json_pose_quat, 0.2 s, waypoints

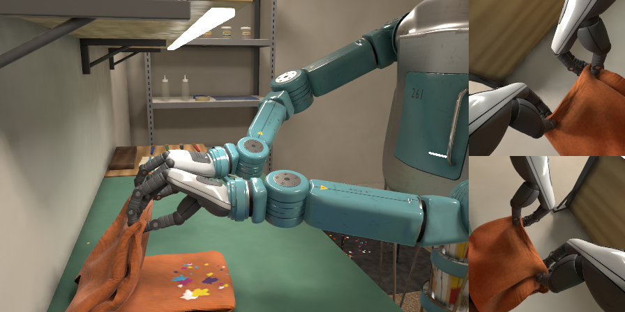R 683 -23 179, 81 -5 -58, 54 45 71, 0, tips 19 40 123, 24 57 127, 3 52 125. L 684 110 179, 81 1 -59, -58 17 -79, 2, tips 14 -39 123, 18 -56 126, 3 -55 125. Base. Camera 643 661 414, -18 -95 -24, -98 18 0
{"right": {"position": [0.683, -0.023, 0.179], "rotation": [0.400, 0.477, 0.751, 0.221], "gripper": 0.000, "thumb": [0.019, 0.040, 0.123], "index": [0.024, 0.057, 0.127], "middle": [0.003, 0.052, 0.125]}, "left": {"position": [0.684, 0.110, 0.179], "rotation": [0.350, -0.575, 0.682, -0.286], "gripper": 0.002, "thumb": [0.014, -0.039, 0.123], "index": [0.018, -0.056, 0.126], "middle": [0.003, -0.055, 0.125]}, "base": [0.000, 0.000, 0.000]}

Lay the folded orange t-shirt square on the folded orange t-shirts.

{"right": {"position": [0.668, -0.025, 0.164], "rotation": [0.397, 0.478, 0.752, 0.218], "thumb": [0.019, 0.066, 0.111], "index": [0.019, 0.034, 0.116], "middle": [0.005, 0.043, 0.120]}, "left": {"position": [0.668, 0.110, 0.165], "rotation": [0.349, -0.576, 0.681, -0.286], "gripper": 0.000, "thumb": [0.019, -0.064, 0.111], "index": [0.020, -0.036, 0.117], "middle": [0.005, -0.046, 0.120]}, "base": [0.000, -0.001, 0.001]}
